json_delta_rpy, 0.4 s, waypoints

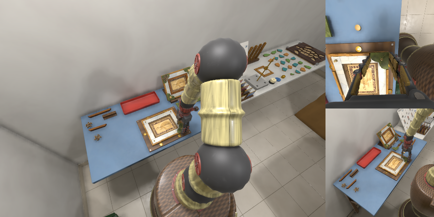R 361 -195 49, 0 1 -100, -100 8 0, 60. Base. Camera 38 151 899, 50 -30 -81, -52 -86 0

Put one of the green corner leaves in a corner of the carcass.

{"arm": {"position": {"x": 0.3, "y": -0.1, "z": 0.1}, "rotation": {"roll": 0.0, "pitch": -0.1, "yaw": -0.6}, "grip": 0.54}, "base": {"forward": 0.0, "left": -0.2, "turn_left": 0.0}}
